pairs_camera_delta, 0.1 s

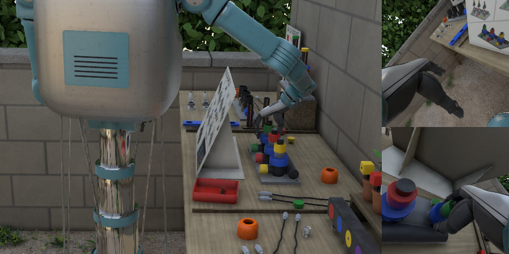R 275 32 1866, -2 95 30, -92 -14 37, 50, tips 14 14 124, 22 80 125, 3 79 125. L -165 -12 1898, -2 95 31, -13 30 -95, 96, tips 15 12 123, 21 -106 124, 4 -106 125. Base. Camera 670, 2 -95 -31

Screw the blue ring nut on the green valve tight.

R: position x=-1 y=+1 z=+0 rotation rx=-0.2 ry=+26.7 rz=+8.5 grip=-14 thumb thumb_x=+3 thumb_y=+15 thumb_z=-2 index index_x=-1 index_y=-12 index_z=-1 middle middle_x=+1 middle_y=-6 middle_z=-1 | L: position x=+0 y=+0 z=+0 rotation rx=+0.1 ry=+0.0 rz=+0.0 | base forward=+0 left=+0 turn_left=+0.0
